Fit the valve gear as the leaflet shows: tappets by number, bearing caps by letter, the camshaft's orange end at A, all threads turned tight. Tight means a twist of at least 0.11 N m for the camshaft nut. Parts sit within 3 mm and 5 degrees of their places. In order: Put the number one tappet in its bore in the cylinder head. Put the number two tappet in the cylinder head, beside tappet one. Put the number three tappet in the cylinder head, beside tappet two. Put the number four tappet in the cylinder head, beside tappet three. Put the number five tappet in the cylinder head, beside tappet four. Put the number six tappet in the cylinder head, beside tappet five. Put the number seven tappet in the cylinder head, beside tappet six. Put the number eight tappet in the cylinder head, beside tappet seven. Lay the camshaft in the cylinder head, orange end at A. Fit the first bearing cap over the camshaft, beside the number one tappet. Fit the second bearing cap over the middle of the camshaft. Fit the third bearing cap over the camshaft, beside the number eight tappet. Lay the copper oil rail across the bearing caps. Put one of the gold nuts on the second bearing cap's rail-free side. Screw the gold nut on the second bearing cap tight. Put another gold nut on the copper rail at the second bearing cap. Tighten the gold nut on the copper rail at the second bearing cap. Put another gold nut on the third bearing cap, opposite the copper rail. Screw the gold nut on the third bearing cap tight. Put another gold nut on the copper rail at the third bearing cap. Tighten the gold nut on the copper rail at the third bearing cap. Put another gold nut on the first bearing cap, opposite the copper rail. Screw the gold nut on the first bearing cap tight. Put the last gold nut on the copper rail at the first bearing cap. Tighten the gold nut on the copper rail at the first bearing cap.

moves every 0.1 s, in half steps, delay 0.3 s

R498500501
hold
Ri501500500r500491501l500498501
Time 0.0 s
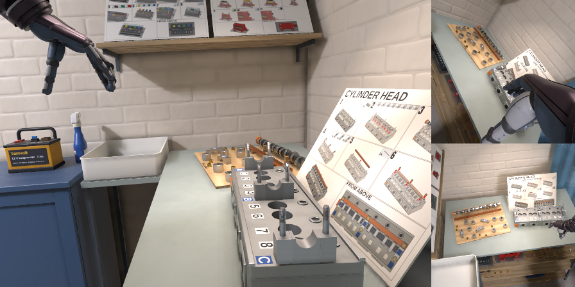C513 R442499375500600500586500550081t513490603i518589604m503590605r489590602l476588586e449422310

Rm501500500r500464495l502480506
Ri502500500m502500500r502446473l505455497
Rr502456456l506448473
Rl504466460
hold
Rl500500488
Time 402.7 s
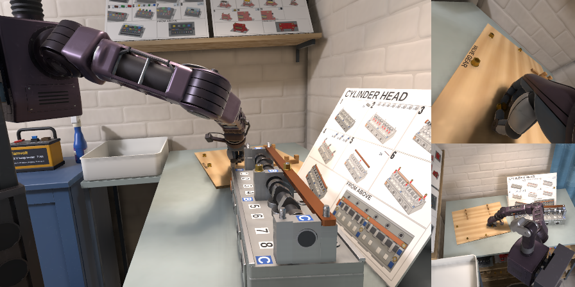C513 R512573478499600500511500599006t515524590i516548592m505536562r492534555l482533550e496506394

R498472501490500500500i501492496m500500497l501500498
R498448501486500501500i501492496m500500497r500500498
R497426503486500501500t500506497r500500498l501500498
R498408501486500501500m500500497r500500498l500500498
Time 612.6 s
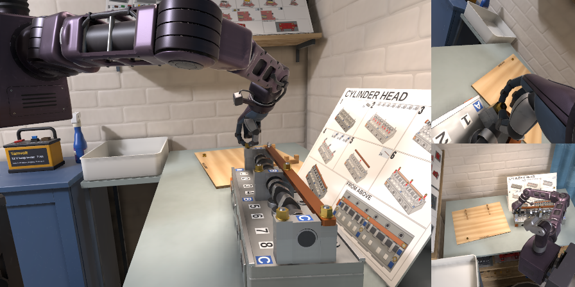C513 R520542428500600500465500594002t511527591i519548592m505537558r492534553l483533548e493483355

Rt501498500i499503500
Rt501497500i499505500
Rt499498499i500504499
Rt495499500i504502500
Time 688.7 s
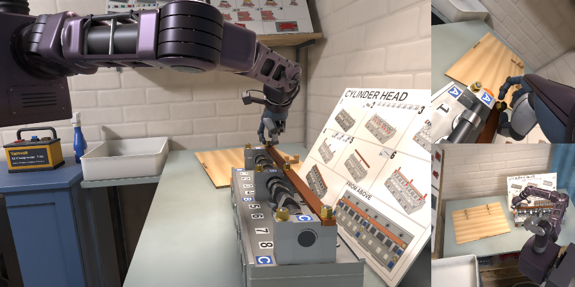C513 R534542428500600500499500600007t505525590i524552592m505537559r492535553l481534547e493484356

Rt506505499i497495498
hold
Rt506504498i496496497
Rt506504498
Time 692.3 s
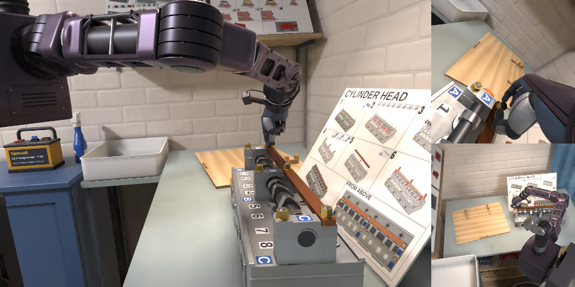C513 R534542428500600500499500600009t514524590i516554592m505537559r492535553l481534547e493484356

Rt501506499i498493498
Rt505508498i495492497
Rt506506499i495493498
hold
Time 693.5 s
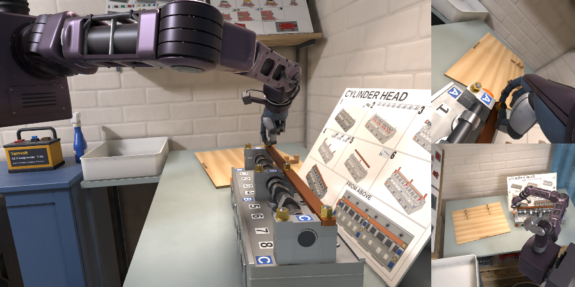C513 R534542428500600500499500600003t512528591i518549593m505537559r492535553l481534547e493484356

Rt502497500i499504500
Rt501496500i499505500
Rt499497500i500504500
Rt494499500i504502500
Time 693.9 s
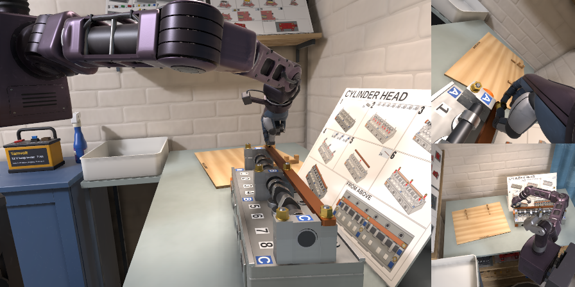C513 R534542428500600500499500600004t515527590i515550593m505537559r492535553l481534547e493484356

Rt491501500i508499500
Rt490502500i510497500
Rt493503500i506495500
Rt499505500i501494499
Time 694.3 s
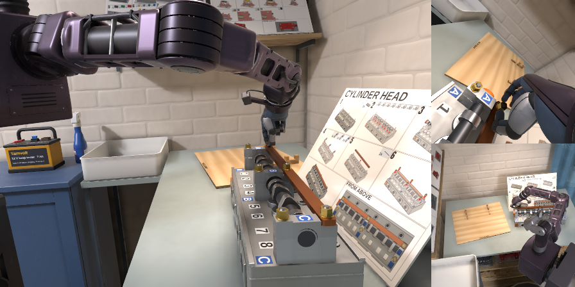C513 R534542428500600500499500600009t513524590i517554593m505537559r492535553l481534547e493484356

Rt504507498i496492497
Rt506508498i495492497
Rt505505499
Rt505504499
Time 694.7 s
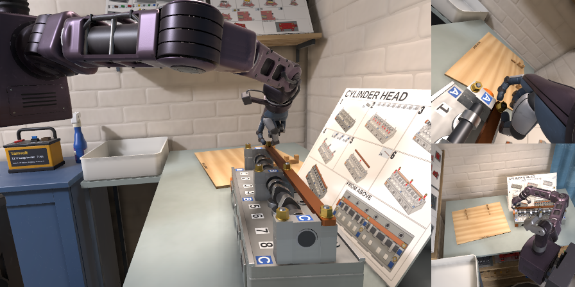C513 R534542428500600500499500600002t505528590i524549592m505537559r492535553l481534547e493484356

R498500501t505504498i496496498
Rt506504497i496496497
Rt507505497i496496497
Ri497495497
Rt506506497i497495497
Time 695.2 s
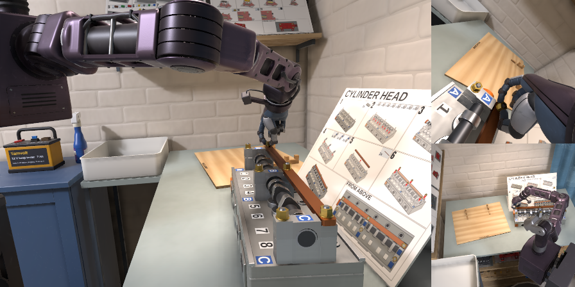C513 R533542428500600500499500600001t508529591i522547592m505537559r492535553l481534547e493484356

hold
hold
Rt501498500i499502500
Rt501496500i499505500
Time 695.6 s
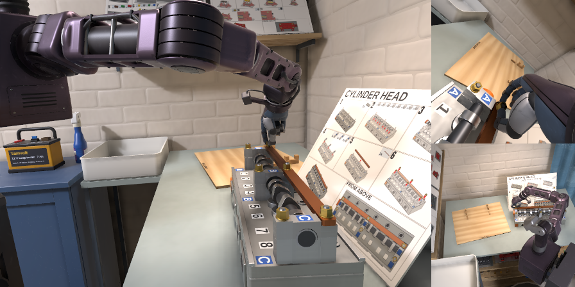C513 R534542428500600500499500600003t513528591i517549593m505537559r492535553l481534547e493484356

Rt500496500
Rt497497500i503503500
Rt492500500i507500500
Rt489501500i509497500
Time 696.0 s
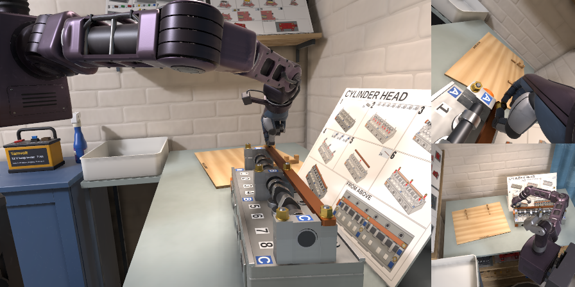C513 R534542428500600500499500600005t516526590i515551592m505537559r492535553l481534547e493484356

Rt491503500i507496500
Rt497504499i503495499
Rt502507499i498493498
Rt505508498i495492497
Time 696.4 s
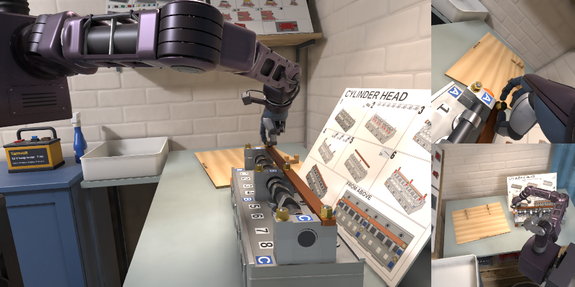C513 R534542428500600500499500600008t509525590i521553593m505537559r492535553l481534547e493484356

Rt506506499
hold
Rt506504498
Rt506504498i497495498
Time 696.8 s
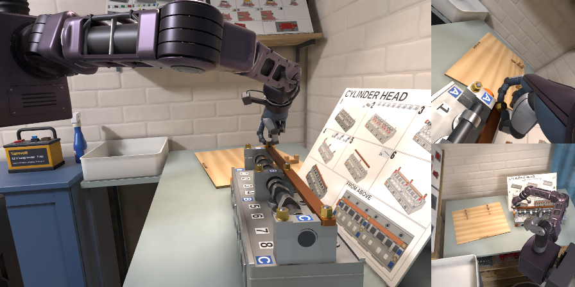C513 R534542428500600500499500600000t506530590i522547592m505537559r492535553l481534547e493484356

Rt506504497i496495497
Rt506505497
Rt506505497i497495497
Ri498495497
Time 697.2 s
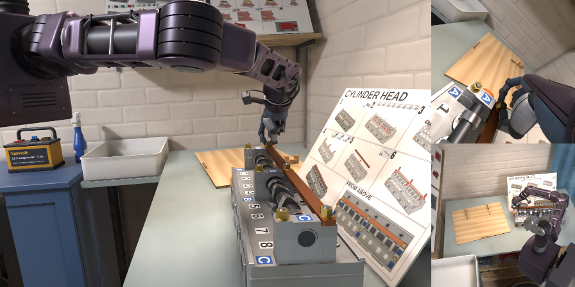C513 R534542428500600500499500600001t509529591i521548592m505537559r492535553l481534547e493484356

Rt504506497
Rt501499500i498501500
Rt501497500i499504500
Rt501496500i499505500
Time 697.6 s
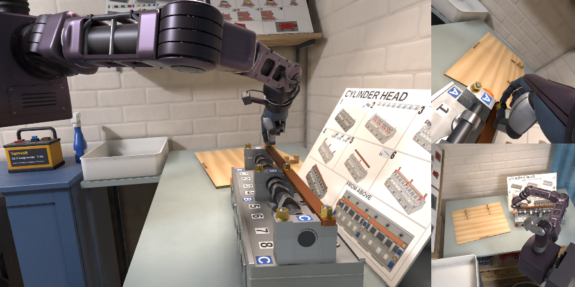C513 R534542428500600500499500600003t514528590i516549593m505537559r492535553l481534547e493484356

Rt498497500i501504500
Rt494499500i505501500
Rt490501500i509498500
Rt490502500i509496500
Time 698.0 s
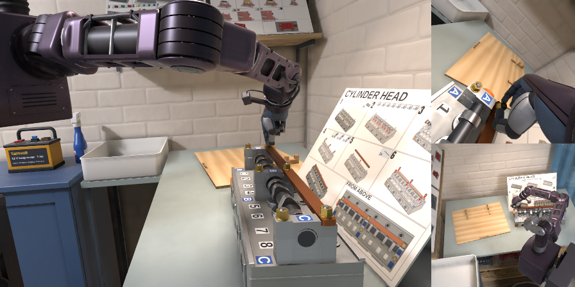C513 R534542428500600500499500600007t516525590i515552593m505537559r492535553l481534547e493484356

Rt494503500i505496499
Rt500506499i499494498
Rt505508498i496492497
Rt506508498i495492497
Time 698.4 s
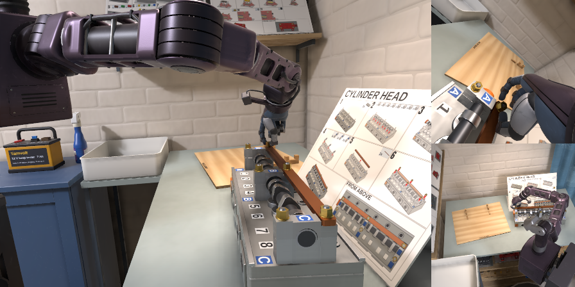C513 R534542428500600500499500600007t507525590i523552593m505537559r492535553l481534547e493484356

Rt506505499i497495498
R498500501
Rt506504498i497495498
Rt506504498i496496498
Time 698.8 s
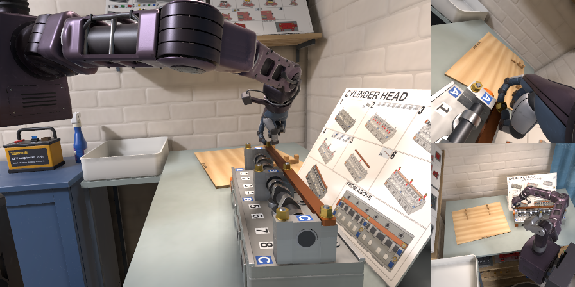C513 R534542428500600500499500600000t507530590i522547591m505537559r492535553l481534547e493484356

Rt506504497i495496497
Rt506505497
Rt505505497i497495497
Rt505506497
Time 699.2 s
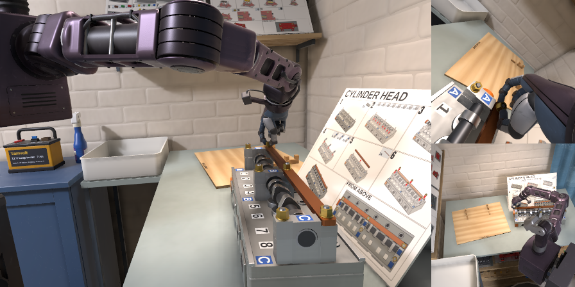C513 R534542428500600500499500600001t509529591i521548592m505537559r492535553l481534547e493484356

hold
Rt501498500i499503500
Rt500496500i499505500
Rt499496500i500505500
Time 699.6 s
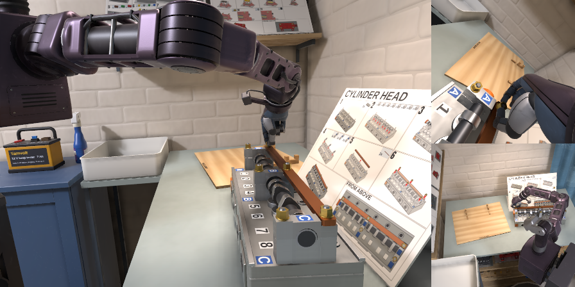C513 R534542428500600500499500600003t515528590i515549592m505537559r492535553l481534547e493484356

Rt496497500i504503500
Rt492500500i508499500
Rt489501500i509497500
Rt492503500i506496500
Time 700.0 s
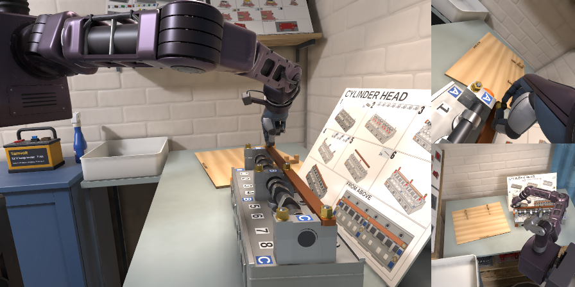C513 R534542428500600500499500600008t516525590i515554592m505537559r492535553l481534547e493484356

Rt497505500i501495499
Rt503507499i497492498
Rt506509498i496491497
Rt506505499i496494498
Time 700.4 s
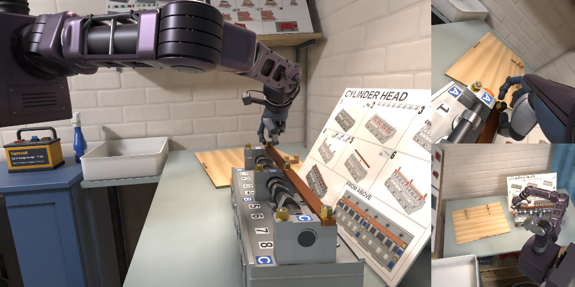C513 R534542428500600500499500600007t505525590i524552592m505537559r492535553l481534547e493484356

hold
Rt506504498
Rt506504498i497496497
Rt506504497i496496497
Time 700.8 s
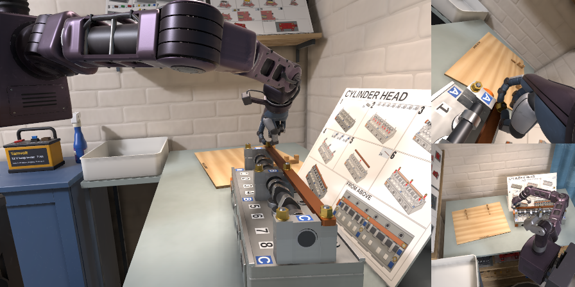C513 R534542428500600500499500600000t507530590i523547592m505537559r492535553l481534547e493484356

Rt506505497
Rt506505497i497495497
hold
Rt504506497
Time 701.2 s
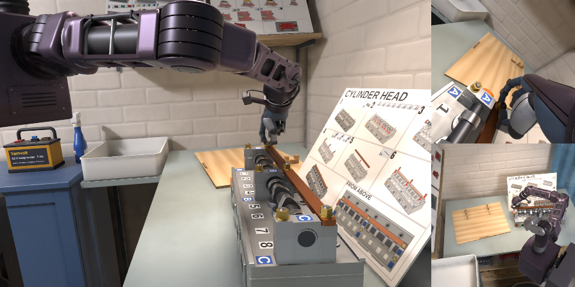C513 R534542428500600500499500600002t510528591i520549592m505537559r492535553l481534547e493484356

Rt502498500i499501500
Rt502497500i499505500
Rt501496500
Rt497497500i501504500
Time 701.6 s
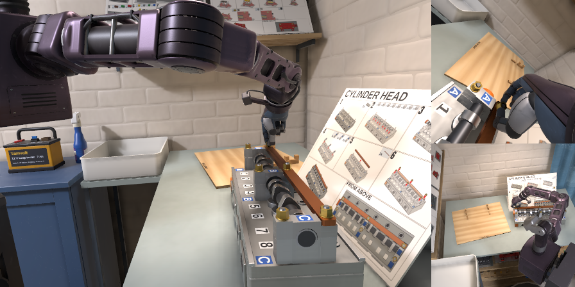C513 R534542428500600500499500600003t515528590i516549592m505537559r492535553l481534547e493484356

Rt493499500i506501500
Rt490501500i509498500
Rt490502500i508496500
Rt495504500i504495499
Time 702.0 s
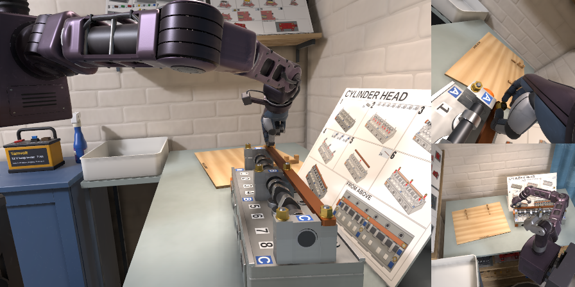C513 R534542428500600500499500600009t516524590i515554592m505537559r492535553l481534547e493484356

Rt501506499i498493498
Rt505508498i495492497
Rt506506499i495493498
hold
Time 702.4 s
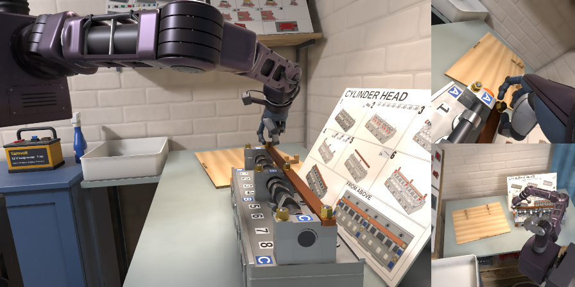C513 R534542428500600500499500600005t504526590i525551592m505537559r492535553l481534547e493484356

Rt505504499i497495498
Rt506505497
Rt506505497i497495497
Rt506505497i497495497
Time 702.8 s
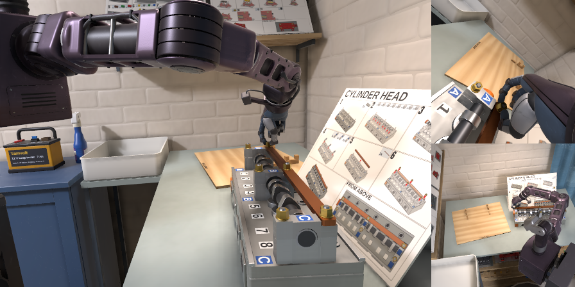C513 R533542428500600500499500600001t507529591i521548592m505537559r492535553l481534547e493484356

Rt506505497i497495497
hold
Rt505506497i499494497
Rt502499500i499501500
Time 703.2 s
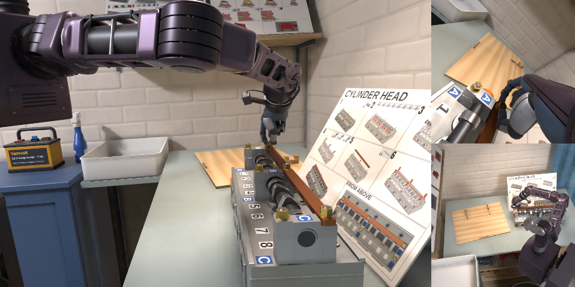C513 R534542428500600500499500600002t511528591i519549593m505537559r492535553l481534547e493484356

Rt501497500i498503500
Rt501496500i499505500
Rt499497500
Rt495498500i504502500
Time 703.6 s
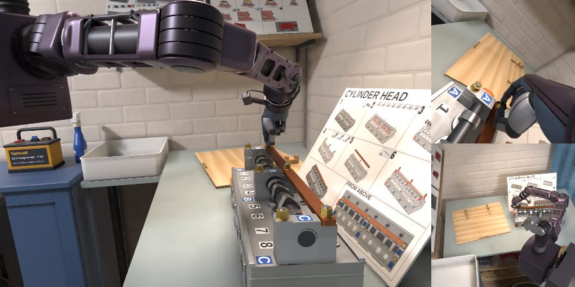C513 R534542428500600500499500600003t515528590i516549593m505537559r492535553l481534547e493484356

Rt491500500i508499500
Rt490502500i510497500
Rt493503500i506496499
Rt499505499i501494498
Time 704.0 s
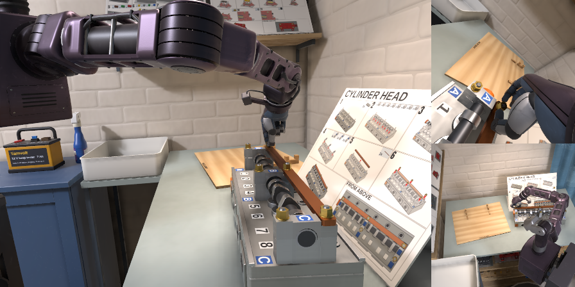C513 R534542428500600500499500600009t514524590i516554593m505537559r492535553l481534547e493484356

Rt503508499i496492498
Rt505509498i495491497
Rt505505499i496495498
R498500501
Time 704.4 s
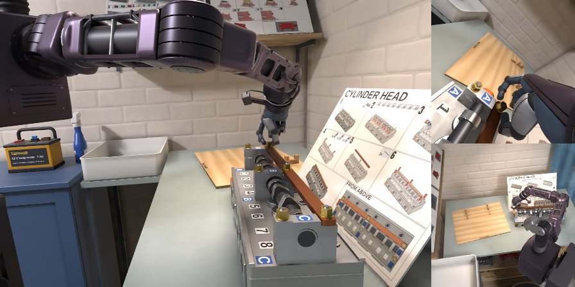C513 R534542428500600500499500600004t505527590i524550592m505537559r492535553l481534547e493484356

Rt506504498
Rt506504497i497495497
Rt506505497i496495497
Rt506505497i496495497
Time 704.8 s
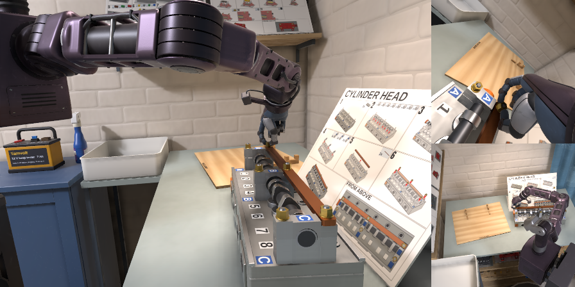C513 R533542428500600500499500600000t507529591i522547592m505537559r492535553l481534547e493484356

Rt506506497i497495497
hold
Rt504506497
Rt501498500i499502500
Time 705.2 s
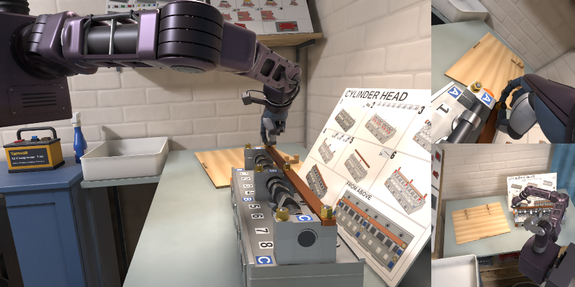C513 R534542428500600500499500600003t512528591i518549593m505537559r492535553l481534547e493484356

Rt501496500i498505500
Rt500496500
Rt497498500i502503500
Rt492500500i507500500
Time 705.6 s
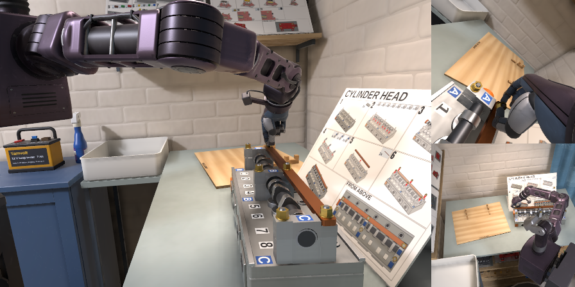C513 R534542428500600500499500600003t516528590i516550592m505537559r492535553l481534547e493484356

Rt489501500i509498500
Rt491502500i507496500
Rt497504500i503495499
Rt502507499i498493498
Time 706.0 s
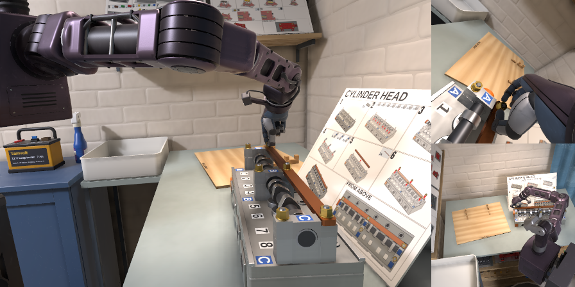C513 R534542428500600500499500600009t513524590i517554592m505537559r492535553l481534547e493484356

Rt506509498i496492497
Rt506506499i496494498
hold
Rt505504498
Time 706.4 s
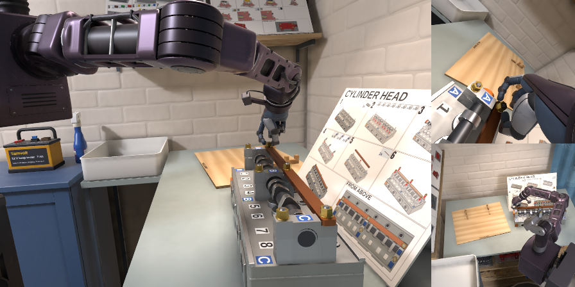C513 R534542428500600500499500600002t506528590i524549592m505537559r492535553l481534547e493484356

Rt505504497i496495497
Rt506504497
Rt506505497i496495497
Rt506505497i497495497
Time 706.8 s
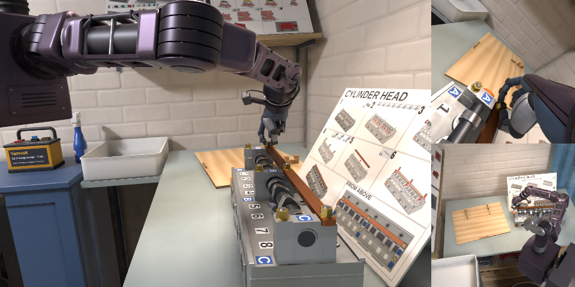C513 R534542428500600500499500600001t508529591i522548592m505537559r492535553l481534547e493484356

Rt505506497
Rt504506497
Rt502499500i499501500
Rt501497500i499504500
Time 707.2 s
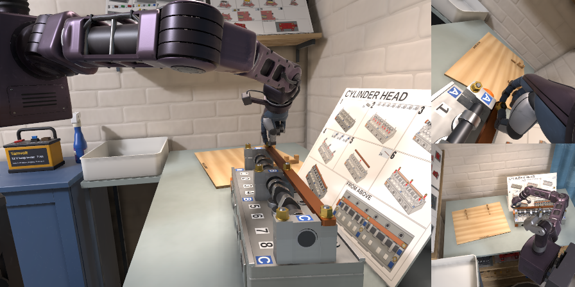C513 R534542428500600500499500600003t513528590i517549593m505537559r492535553l481534547e493484356

Rt501496500i499505500
Rt498497500i501504500
Rt494499500i505501500
Rt490501500i508498500
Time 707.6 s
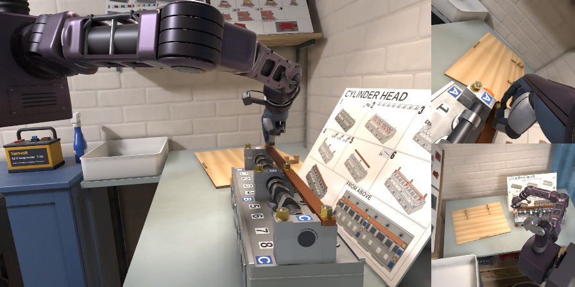C513 R534542428500600500499500600005t516527590i515551593m505537559r492535553l481534547e493484356

Rt490502500i509496500
Rt494503500i505496499
Rt500506499i500494498
Rt505508499i496492498
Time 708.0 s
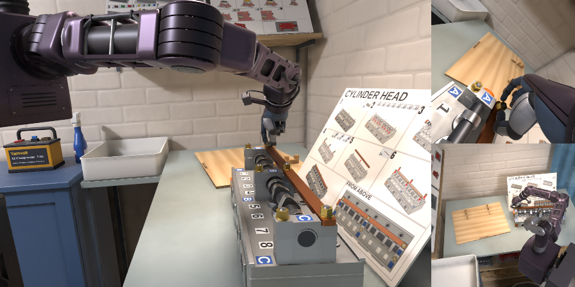C513 R534542428500600500499500600008t510524590i520554593m505537559r492535553l481534547e493484356

Rt506508498i495492497
Rt505505499i496495498
Rt505504499
Rt506504498
